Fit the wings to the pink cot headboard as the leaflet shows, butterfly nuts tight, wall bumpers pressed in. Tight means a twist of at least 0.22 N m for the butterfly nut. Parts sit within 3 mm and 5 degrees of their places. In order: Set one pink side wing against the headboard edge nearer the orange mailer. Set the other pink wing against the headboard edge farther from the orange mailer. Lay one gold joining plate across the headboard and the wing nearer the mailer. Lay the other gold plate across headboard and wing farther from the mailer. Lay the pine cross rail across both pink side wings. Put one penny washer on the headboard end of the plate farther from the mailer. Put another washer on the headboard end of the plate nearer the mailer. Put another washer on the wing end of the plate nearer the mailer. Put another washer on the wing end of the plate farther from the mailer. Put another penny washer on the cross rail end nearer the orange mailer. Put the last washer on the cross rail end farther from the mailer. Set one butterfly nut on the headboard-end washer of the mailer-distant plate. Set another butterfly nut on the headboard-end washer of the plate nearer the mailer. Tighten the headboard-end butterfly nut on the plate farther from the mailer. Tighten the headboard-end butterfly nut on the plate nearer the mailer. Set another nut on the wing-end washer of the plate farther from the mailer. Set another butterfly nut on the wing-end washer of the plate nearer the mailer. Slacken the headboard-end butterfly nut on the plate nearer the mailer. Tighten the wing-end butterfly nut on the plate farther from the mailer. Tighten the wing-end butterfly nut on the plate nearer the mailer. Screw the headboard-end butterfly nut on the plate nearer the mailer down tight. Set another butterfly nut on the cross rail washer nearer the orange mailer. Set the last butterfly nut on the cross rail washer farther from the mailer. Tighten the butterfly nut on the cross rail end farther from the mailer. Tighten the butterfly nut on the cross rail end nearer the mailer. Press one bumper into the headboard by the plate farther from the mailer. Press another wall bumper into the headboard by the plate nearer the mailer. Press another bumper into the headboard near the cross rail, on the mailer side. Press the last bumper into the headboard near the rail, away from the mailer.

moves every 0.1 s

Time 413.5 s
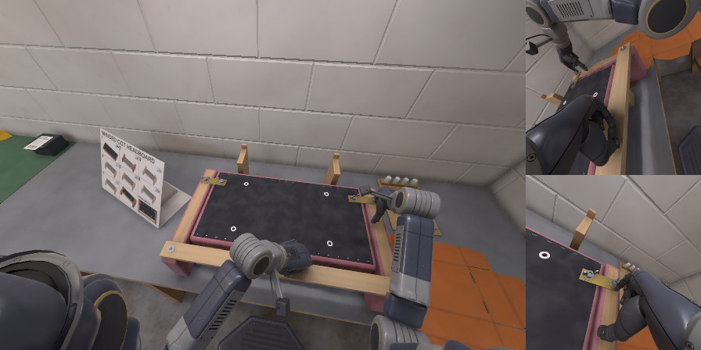C548 R598645342501600501541499591049t515503624i512591625m506544574r490540566l479539560e569630252 L524651294503600501406503465000t517459604i520449605m506455563r490457556l478458551e451632236

R489500512499494500500i503494501
R495500516500494500500i503497501
R502501516500495501500 Lt505478485i504520486m500500498r500499498l500499499
R508501514500495500500i502503500 Lt504481489i504516490m500499497l500499498
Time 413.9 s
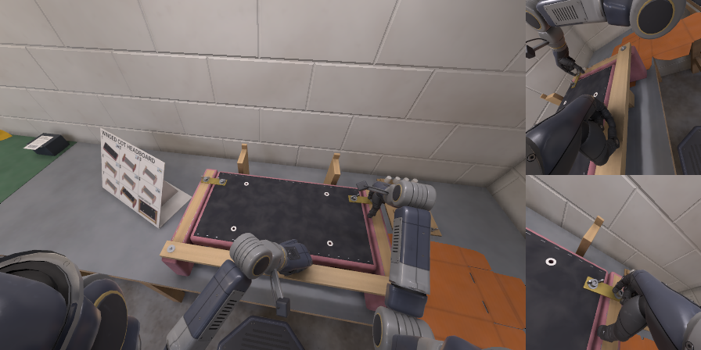C548 R597645348500600500534500594045t515503624i515583626m506544574r490540566l479539560e572629256 L525651294503600501406503465000t516459604i520449605m506455562r490457555l478458551e451632236

R514501509500495500500i501506500 Lt504486492i503513493r500499498
R517500503500495500500i501507499 Lt503490495i502508496m500499498r499499498l500499498
R518500497500495500500i500508499 Lt502495498i501504499m500499498r499499498
R517500492500495500500i499507499 Lt501499501i500500502
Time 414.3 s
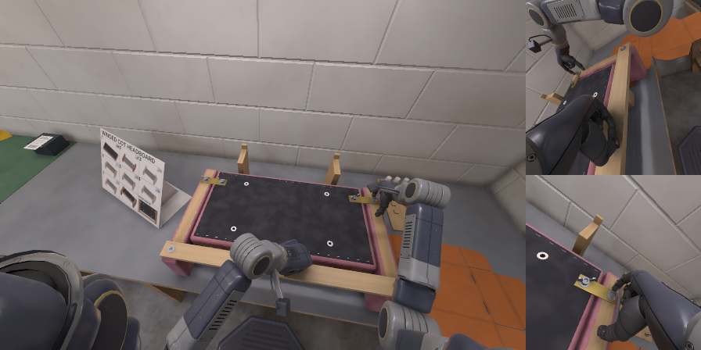C548 R604645348500600500525500597048t515503624i518589625m506544574r490540566l479539560e575627257 L525651294503600501406503465000t517459603i520449605m506453559r490456553l477456548e451632236

R514500487500496500500i498506499 Lt501500501i500499502m500501503r500500502l501501502
R509500484500496500500 Lt502494499i501504500m500502506r500501504l502502504
R503500484500496500500i497499500 Lt503484493i502513494m500502506r500502505l502502504
R497500485500496500500i497495501 Lt505476485i504520487r500501502l501501502
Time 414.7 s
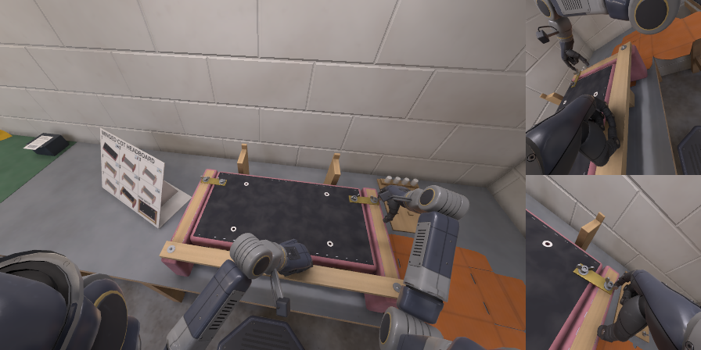C548 R606645342500600501518499598053t515503624i516599624m506544574r490540566l479539560e575628254 L524651294503600500406503465000t517459603i521449604m506456565r490458558l479459552e451632235

R490501489500496500500i497492501 Li504520486m501500500
R486501493499495500500i499490502 Lt505476484m500500498r500499498l500500499
R484501500499495500500i501489502 L498513501i504521485
R484501506500494500500i502491501 Lt506475484i505521485
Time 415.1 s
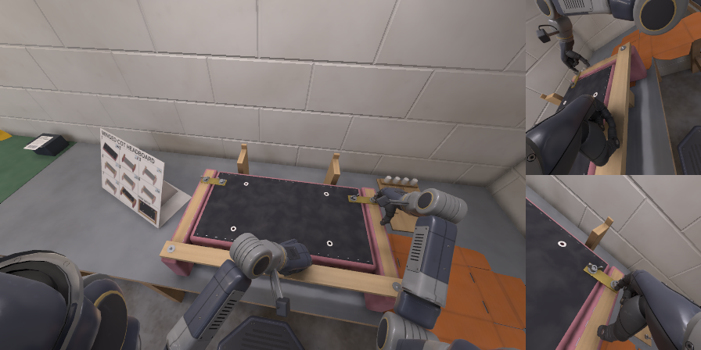C548 R602645341501600501512499599048t515503624i512589625m506544574r490540566l479539560e573629253 L524651294502600501406503465000t517459604i520449605m506456563r490457556l478459551e451632236

R487501512500494500500i503494501 Lm500499499
R493501515499494500500
R500501515499495500500i502502500
R507501514500495500500i501505500 Lt505478485i504520486m500500499r500499498l500499499
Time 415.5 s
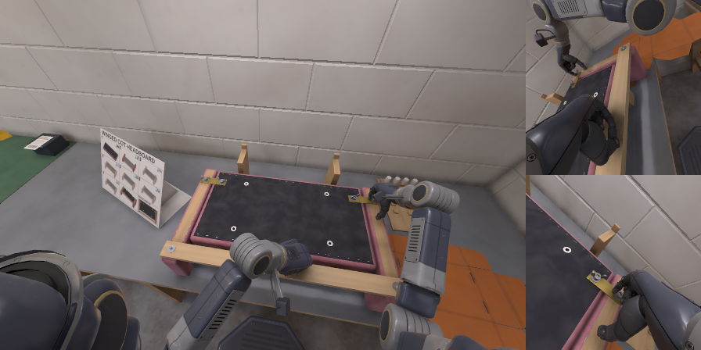C548 R600646347501600500503500600044t515503624i515582626m506544574r490540566l479539560e576628256 L525651294503600501406503465000t517459604i520449605m506455563r490457556l478459551e451632236

R513501510500495500500i501507499 Lt504482489i504516490m500499497l500499498
R517500505500495500500i500508499 Lt503486492i503512493r500499498
R519500499500495500500i499508499e512495501 Lt503490495i502508496r500499498l500499498
R519500494500496500500i498507499 Lt502495498i501504499m500499498r500499498
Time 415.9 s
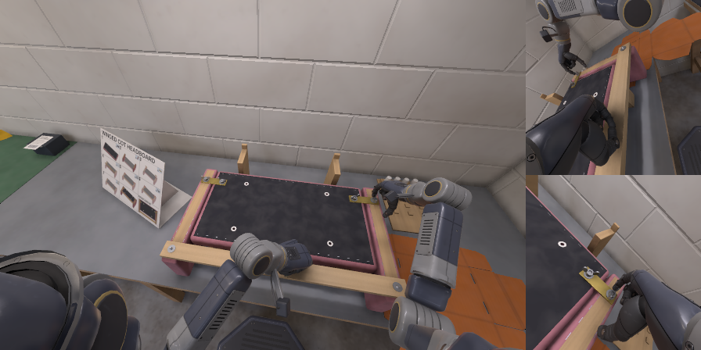C548 R607646348500600500495500600049t515503624i517591625m506544574r490540566l479539560e581625259 L525651294503600501406503465000t517459604i520449605m506454560r490456554l478457549e451632236

R515500489500496500500i498505499 Lt501500501i500500502
R510500486500496500500i497501500 Li500499502m500501503r500500502l501501502
R503501485500496500500i498497500 Lt502494499i501504500m500502506r500502504l501502504
R497501485500496500500i498494501 Lt503484493i502512494m500502506r500502505l501502504
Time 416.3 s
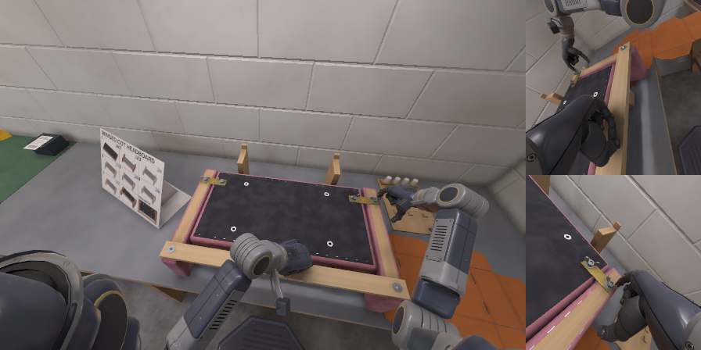C548 R610646342500600501488500599053t515504624i514599624m506544574r490540566l479539560e582625256 L524651294502600501406503465000t517460603i521449604m506455563r490457556l478459551e451632235

R490501488500495500500i499491501 Lt505476485i504520487r500501502
R486500493499495500500i500489502 Li504520486m500500499
R484500498499495500500i503488502 Lt505476485r499499498l500499499
R481502504499494501500i504489502 Lt505475484
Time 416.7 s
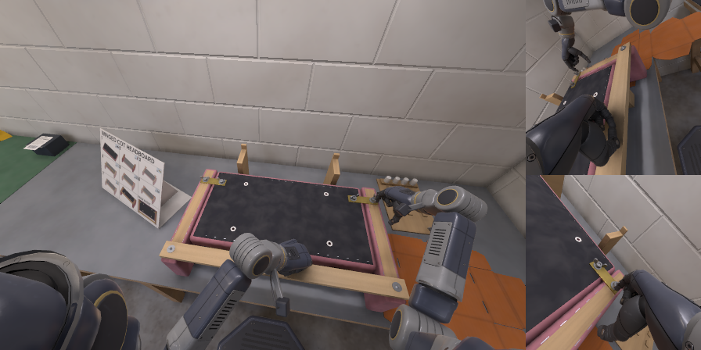C548 R606646341501600501482499598048t515504624i512589625m506544574r490540566l479539560e580626255 L524651294502600501406502465000t517459603i520449605m506455563r490457557l478459552e451632236

R485502510499493501500i504493501 Li504521485
R489502514499493501500i504497501 Li505521485
R498501516500494500500i503503500
R505501515500494500500i502507500
